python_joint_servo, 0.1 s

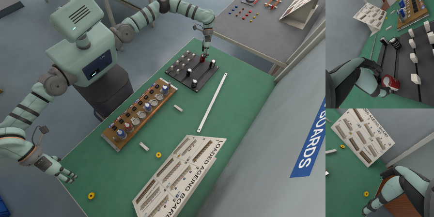R joints 36 86 20 109 119 -115 64, 501 -421 231, 0 0 -100, 100 0 0, 81, tips 13 -10 103, 18 89 104, 3 90 105. L joints 46 102 -41 70 163 -77 -49, 509 554 82, 0 0 -100, -71 70 0, 43, tips 12 -12 104, 20 -67 105, 5 -67 105. Torso joints 121. Base. Camera 835 -226 832, -32 34 -89, 77 64 -3
right.servo_j([0.630, 1.500, 0.353, 1.897, 2.076, -2.011, 1.109])
right.gripper.move(0.081)
right.move_thumb(0.013, -0.010, 0.103)
right.move_index(0.018, 0.089, 0.104)
right.move_middle(0.003, 0.090, 0.105)
left.servo_j([0.795, 1.786, -0.715, 1.215, 2.852, -1.347, -0.858])
left.gripper.move(0.043)
left.move_thumb(0.012, -0.012, 0.104)
left.move_index(0.020, -0.067, 0.105)
left.move_middle(0.005, -0.067, 0.105)
torso.move(0.121)
base.move(0.000, 0.000, 0.000)

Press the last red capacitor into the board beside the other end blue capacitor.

right.servo_j([0.630, 1.500, 0.354, 1.897, 2.077, -2.011, 1.109])
left.servo_j([0.768, 1.763, -0.717, 1.214, 2.839, -1.308, -0.892])
left.move_thumb(0.012, -0.011, 0.104)
left.move_middle(0.005, -0.068, 0.105)
